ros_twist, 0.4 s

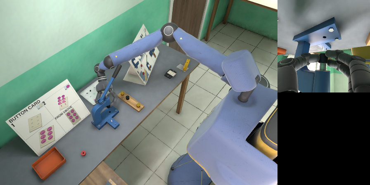R 708 323 93, -70 37 -62, -46 -89 -1, 17, tips 0 -23 158, 15 13 159, -15 20 160. Camera -37 702 1238, 47 -41 -78, -69 -73 -3

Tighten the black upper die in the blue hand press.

twist: {linear: {x: 0.003, y: -0.002, z: -0.001}, angular: {x: 0.00, y: 0.00, z: 0.00}}
gripper: {position: 0.020}
thumb: {thumb_x: 0.000, thumb_y: -0.032, thumb_z: 0.011}
index: {index_x: 0.000, index_y: 0.020, index_z: 0.008}
middle: {middle_x: 0.000, middle_y: 0.035, middle_z: 0.018}
